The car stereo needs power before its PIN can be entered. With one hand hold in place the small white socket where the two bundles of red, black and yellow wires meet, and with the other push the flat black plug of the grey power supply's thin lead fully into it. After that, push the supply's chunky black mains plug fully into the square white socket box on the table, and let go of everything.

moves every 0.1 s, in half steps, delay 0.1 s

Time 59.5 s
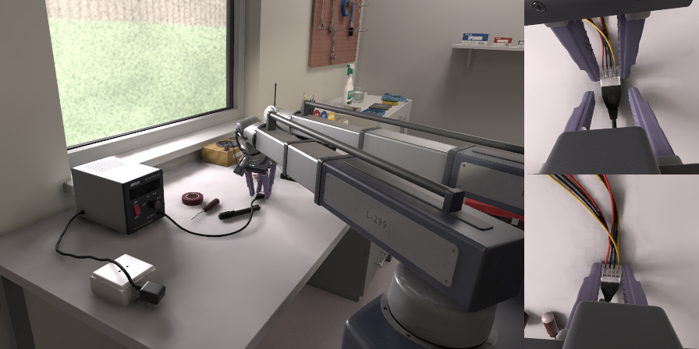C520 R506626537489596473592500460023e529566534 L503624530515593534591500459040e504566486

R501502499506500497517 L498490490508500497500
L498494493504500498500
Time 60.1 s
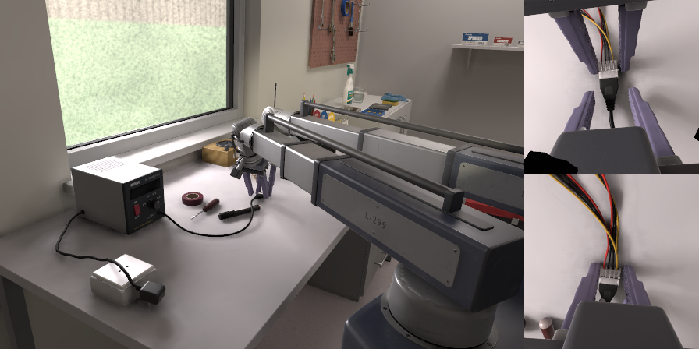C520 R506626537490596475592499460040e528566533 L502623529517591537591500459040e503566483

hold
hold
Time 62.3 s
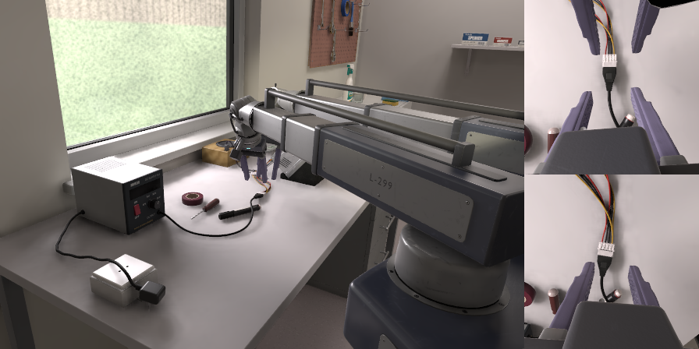C520 R509611536486597479594506466044e534550529 L497608517512592538597498475052e502550471

R529500489512484508500 L463500398496462496500
R528500490512484508500 L462502400496462496500
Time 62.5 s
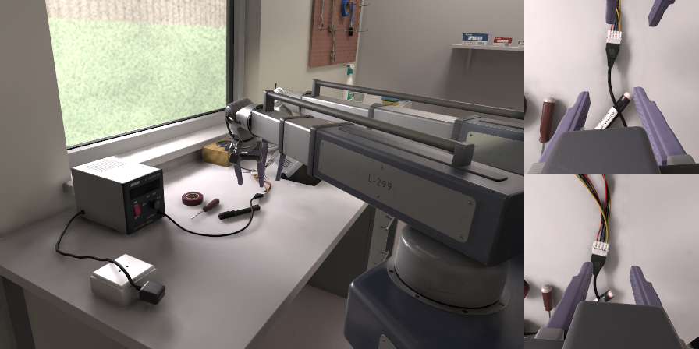C520 R512612535484597482595510471044e537550526 L494608507509592538599496488052e502550461

R529500489513484509500 L462502400494460495500
R529498489514486508500 L462502400494460495500
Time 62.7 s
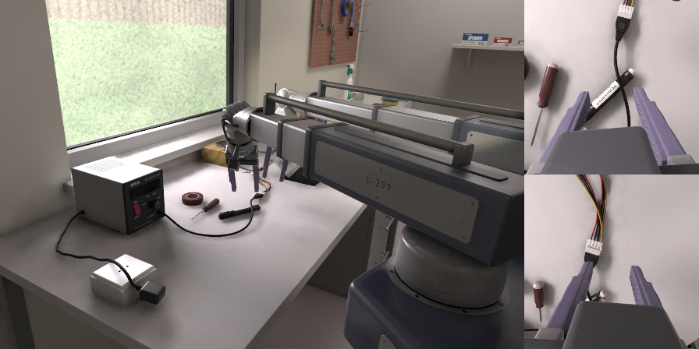C520 R514612534483597484596513476044e541551523 L491609499506592538600494498052e501551453

R529498489514486505500 L462500400494462495500
R526498489514486505500 L462502400496462496500
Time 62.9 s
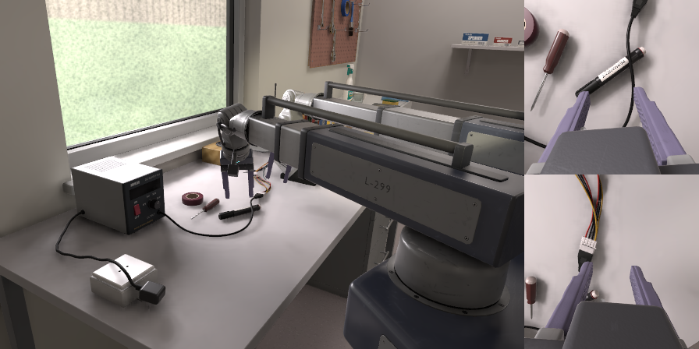C520 R518612533481598489597517482044e545550519 L486609487502593536599492515052e500550444

R526498489514486505500 L463502401494462497500
R528498488514486505500 L462502400493460496500
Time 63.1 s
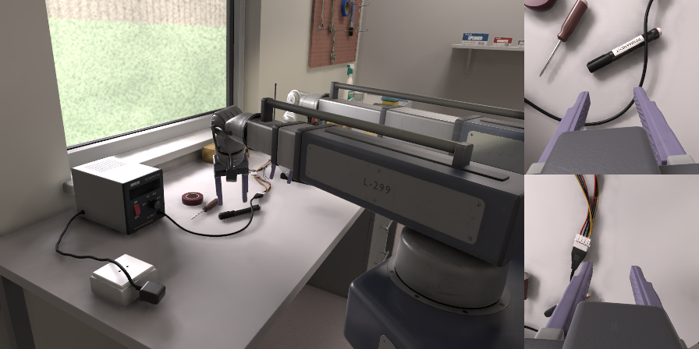C520 R520612532480598493597520488044e548551516 L482609477499594535596491528052e499551436

R528496488514486502500 L463502401493460496500
R528498490516484504500 L462504403493462496500
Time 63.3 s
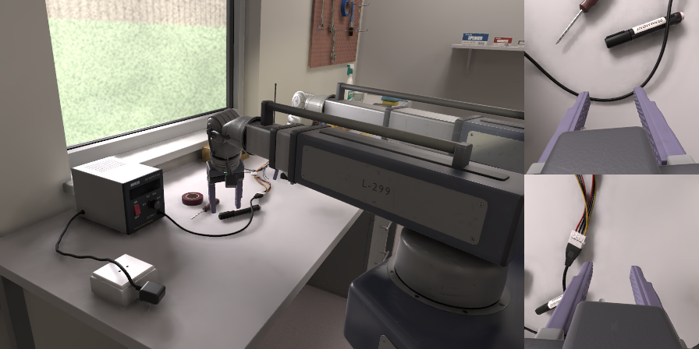C520 R523612531479598497598521494044e551550512 L478610467496594532591490541052e498550429

R528498490516486504500 L463504401494462497500
R528498490516486501500 L463502401494460497500
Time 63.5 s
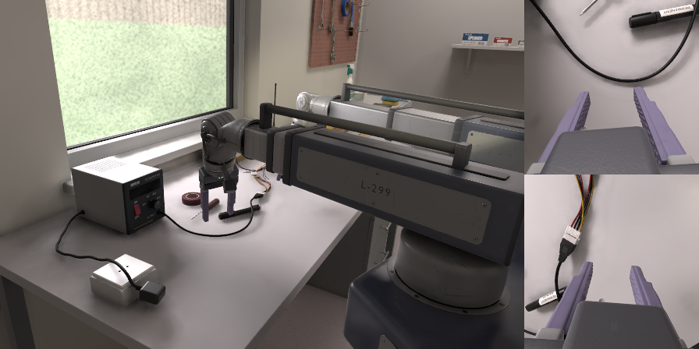C520 R526612530477597501597523500044e555551509 L474610457493595530585490552052e497551422

R526496489516486501500 L465502402493460499500
R525496490517486499500 L463502404493462499500
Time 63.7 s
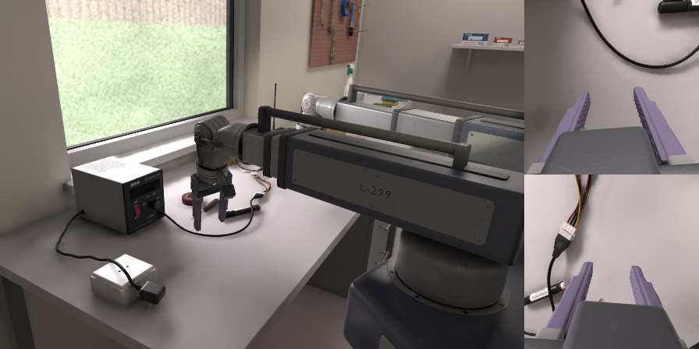C520 R528612529478597504597522504044e557551505 L472611450491596528579490561052e497551415

R526496489517486499500 L463502404493462499500
R524496489515488498500 L464502407494462500500
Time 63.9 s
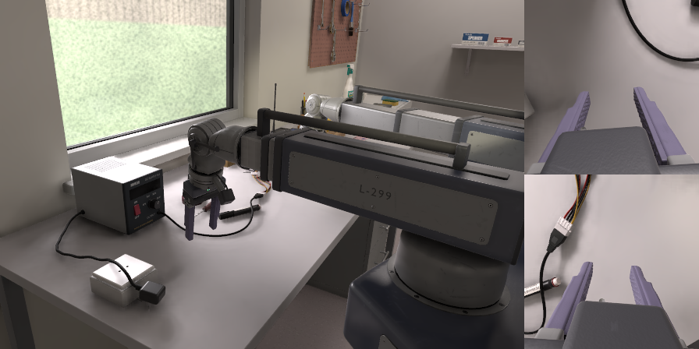C520 R530611528477597509597522510044e560551501 L468611440488596524570491571052e496551409

R525494490515488498500 L463502404493460502500
R525494490517488496500 L463500404492462503500
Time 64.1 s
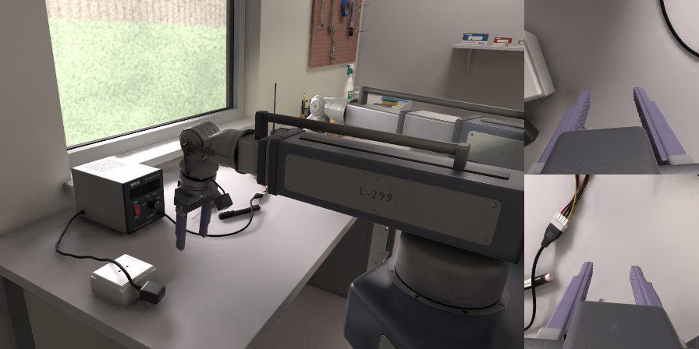C520 R533611527477596514596520517044e562551498 L463611428484597519557493582052e495551403

R525492490517488496500 L465500405492462503500
R525492490517488496500 L464500407492462503500
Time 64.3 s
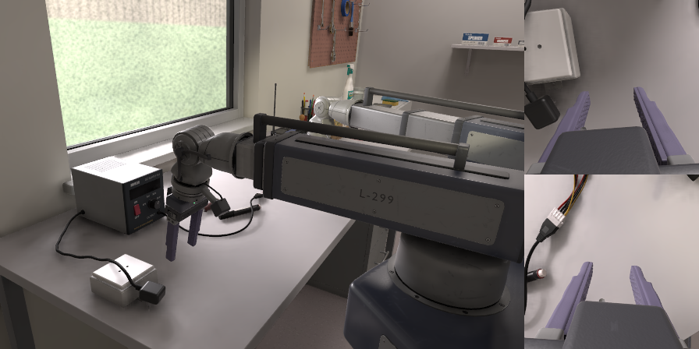C520 R535611526478596518596518521044e565551494 L460611421482597516549495587052e494551398

R524492492517488496500 L465498411492462503500
R520494494514490497500 L473498426494470503500
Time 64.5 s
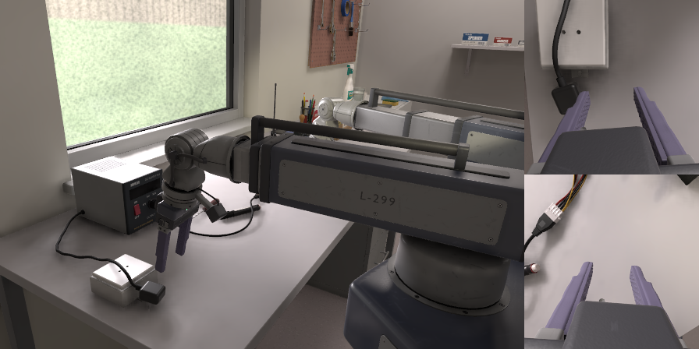C520 R537610525478595522595516526044e567551490 L457612412479597511537498593052e492551394

R514494494508494497500 L481498447496478502500
R507496498504498498500 L492498473496488502500
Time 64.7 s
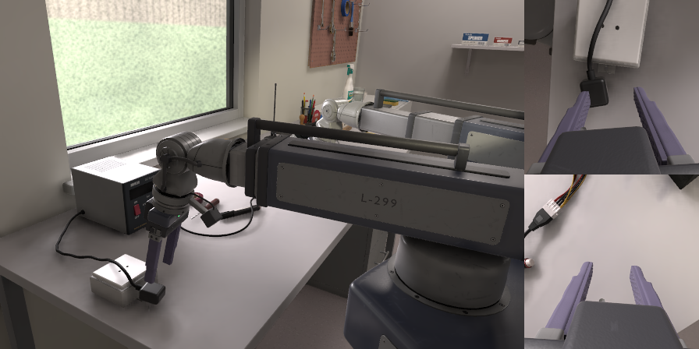C520 R539610524478594526594513530044e568551488 L454611405477597507527499596052e491551390

L497498492
hold
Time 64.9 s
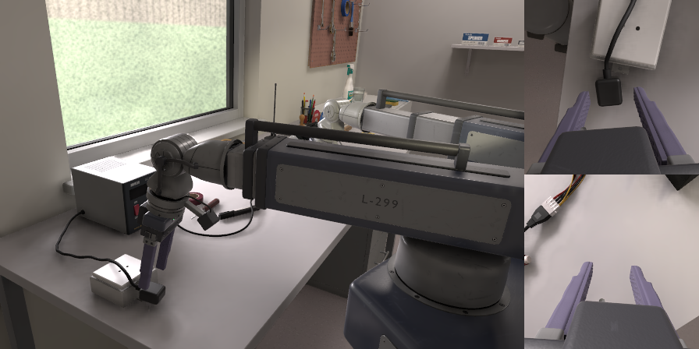C520 R539609524479594527594513531044e568550488 L453611403477597505524501597052e491550390

hold
hold
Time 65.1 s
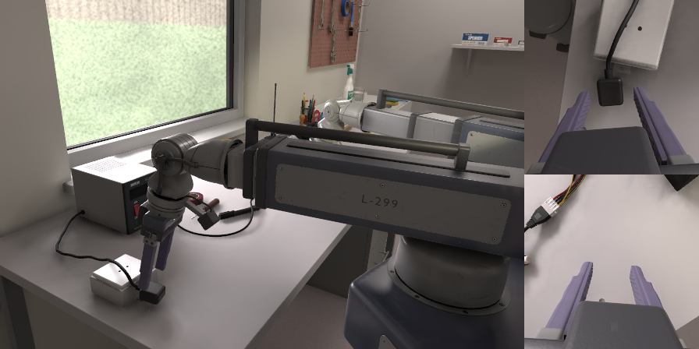C520 R539609524479594527594513530044e568550488 L453611403477597505524501597052e491550390

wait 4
R503504500 L500504500
R503518500e501518499 L500516500e500518500
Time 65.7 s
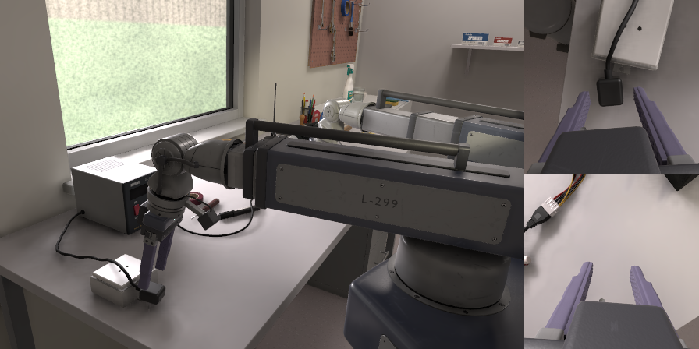C520 R539610524479594527594513530044e568551488 L453612403477597505524501597052e491551391

R501534501e500534500 L500534500e500534500
R500544500e500544500 L501542501e500544500
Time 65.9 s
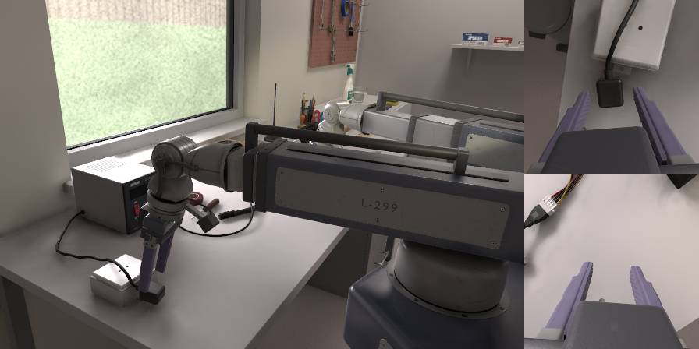C520 R539614524479594527594513530044e568554488 L453616403477597505524501597052e491554390

R500540500e500542500 L501540501e500542500
R500526500e501528499 L501526501e501528499
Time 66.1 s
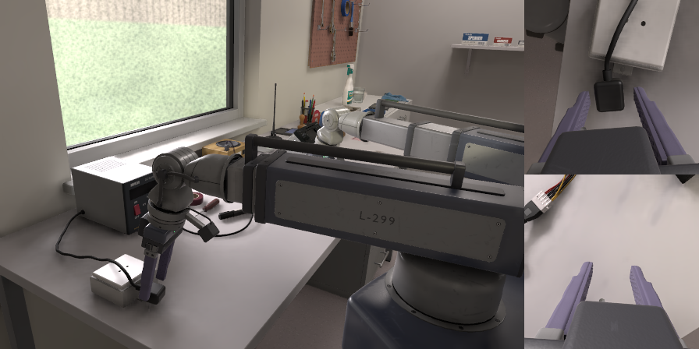C520 R539617524479594527594513530044e568558488 L453619403477597505524501597052e491558391

hold
hold
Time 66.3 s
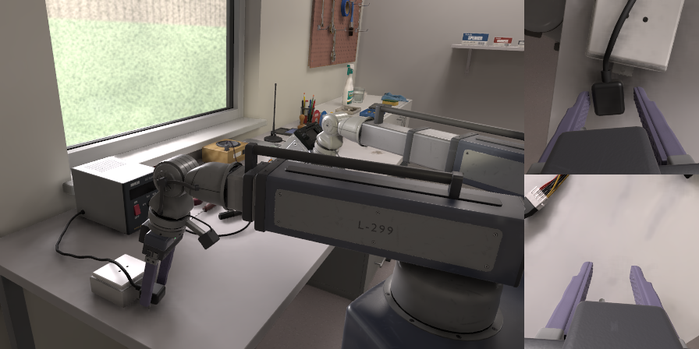C520 R539619524479594527594513530044e568560488 L453621403477597505524501597052e491560391

hold
hold
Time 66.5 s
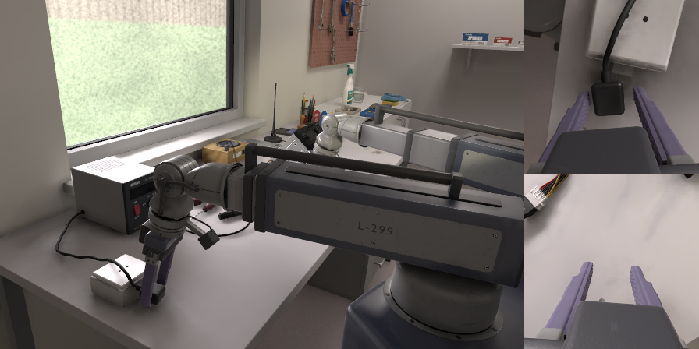C520 R539619524479594527594513530044e568560488 L453621403477597505524501597052e491560391

hold
L498500496500500494500
L497502494500500492460
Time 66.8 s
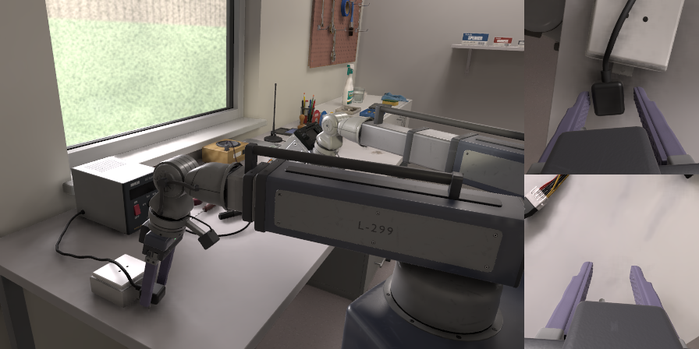C520 R539619524479594527594513530044e568560488 L453621403479598505524500597052e490560390

L496502496498500493460
L500500500500500497460
